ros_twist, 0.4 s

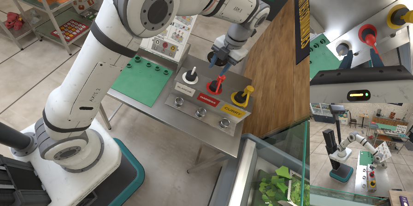R 650 -145 251, -1 -1 -100, -10 -100 1, 47. Base. Camera 124 -259 687, 41 32 -85, 72 -69 9

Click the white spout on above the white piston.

twist: {linear: {x: -0.142, y: 0.209, z: -0.063}, angular: {x: -0.01, y: -0.01, z: -0.31}}
gripper: {position: 0.047}
cmd_vel: {linear: {x: 0.000, y: 0.000}, angular: {z: 0.000}}
